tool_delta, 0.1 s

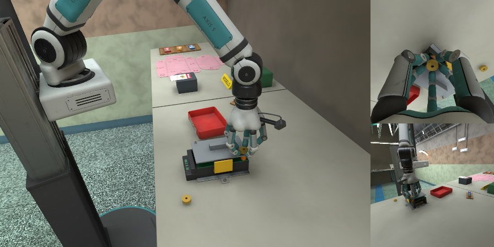R 139 461 578, 0 100 0, -100 0 5, 33, tips 0 -24 147, 24 -8 146, 14 20 147, -15 20 146, -24 -8 146. Base. Camera 555, -5 52 85, 100 9 0

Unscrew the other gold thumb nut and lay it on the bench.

R500500500500500500488t500505500i491503500m497496500r506492500l509503500 B500500500
